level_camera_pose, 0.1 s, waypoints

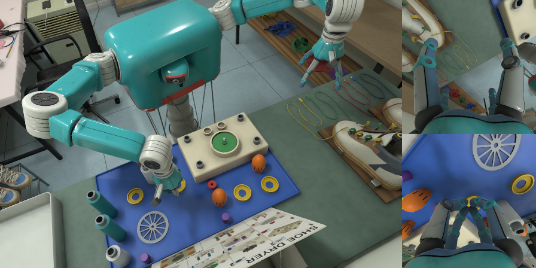R -158 719 332, 0 100 0, -55 0 83, 6, tips 0 -12 123, 11 0 123, 0 8 124, -8 0 124. L 327 546 625, 0 100 0, -84 0 -54, 126, tips 0 73 123, 73 0 123, 0 -73 123, -73 0 123. Base. Camera 1631, -7 80 60, 100 9 0
R461680333500600500445500583006t500500500i500500500m500500500r500500500 L582637406500600500416500446126t500500500i500500500m500500500r500500500 B500500500

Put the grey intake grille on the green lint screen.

R461680333500600500445500584000t500505500i494500500m500495499r506500499
